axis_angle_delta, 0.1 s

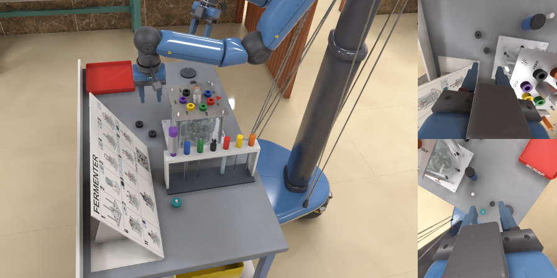R 428 -9 229, 23 35 -91, 84 -54 0, 50. L 550 305 189, 2 -11 -99, -97 -24 1, 41. Base. Camera 358 1218 959, -1 -70 -72, -100 -6 7

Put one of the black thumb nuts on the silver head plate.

right position: 0.0 0.0 0.0
left position: -0.1 -0.2 -5.0; rotation: 0.25 -0.95 0.18 0.4
base: 0.0 0.0 0.0
